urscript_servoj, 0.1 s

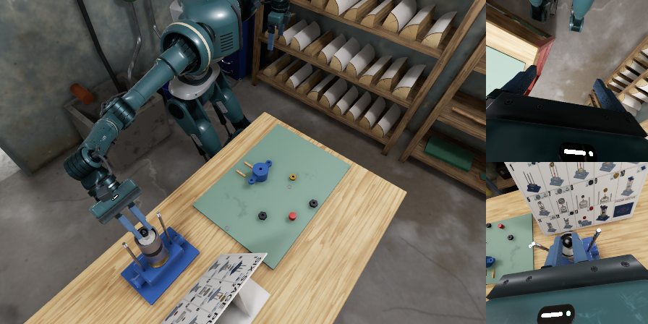R joints -46 66 87 63 -94 77 -40, 258 -804 239, 72 -19 -67, -25 -97 0, 19. L joints 110 36 -78 130 -62 97 -82, 271 98 273, 0 0 -100, 0 100 0, 110. Torso joints 388. Base. Camera 599 -1000 937, -23 56 -79, 91 41 2
servoj([-0.7990, 1.1527, 1.5166, 1.1074, -1.6355, 1.3481, -0.6941]) # right
rq_move(211) # right
servoj([1.9209, 0.6234, -1.3639, 2.2766, -1.0841, 1.6862, -1.4294]) # left
rq_move(0) # left
set_torso([0.388])
set_base([0.000, 0.000, 0.0000])

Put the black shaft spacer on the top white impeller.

servoj([-0.7948, 1.1429, 1.5044, 1.1125, -1.6315, 1.3388, -0.6983]) # right
rq_move(216) # right
